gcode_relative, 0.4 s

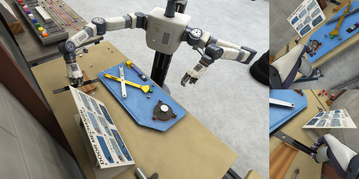R 747 -296 112, 16 -9 -98, 45 89 -1, 9, tips 15 34 124, 23 57 126, 6 58 124, -10 43 56, -22 42 51. L 421 300 161, 0 0 -100, -91 42 0, 60, tips 15 -9 125, 24 -85 125, 6 -84 125, -10 -40 66, -22 -39 59. Base. Camera 1149 266 826, -58 -26 -77, -47 88 6

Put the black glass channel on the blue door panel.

T1 G91 G1 X0.7 Y0.7 Z-35.5 A0.0 B0.0 C0.4 S0.0
T2 G91 G1 X0.0 Y0.0 Z0.0 A0.0 B0.0 C0.0 S60.4
